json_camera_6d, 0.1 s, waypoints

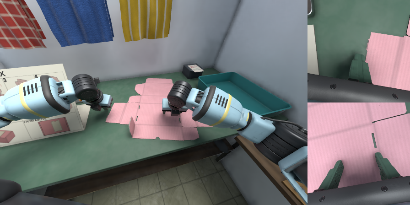R 97 51 558, 2 40 92, 100 4 -4, 69. L -259 28 561, -7 39 92, 99 12 2, 0. Base. Head 7 44. Camera 1221, 0 -72 -69
{"right": {"position": [0.097, 0.051, 0.558], "rotation": [0.049, -0.918, 0.394, 0.998, 0.036, -0.042], "gripper": 0.069}, "left": {"position": [-0.259, 0.028, 0.561], "rotation": [0.096, -0.912, 0.399, 0.993, 0.115, 0.025], "gripper": 0.000}, "base": [0.000, 0.000, 0.000], "head": [0.129, 0.768]}

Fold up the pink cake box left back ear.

{"right": {"position": [0.097, 0.059, 0.565], "rotation": [0.038, -0.910, 0.412, 0.999, 0.024, -0.040], "gripper": 0.070}, "left": {"position": [-0.259, 0.038, 0.575], "rotation": [0.084, -0.916, 0.393, 0.995, 0.095, 0.008], "gripper": 0.000}, "base": [0.000, 0.001, 0.000], "head": [0.126, 0.760]}
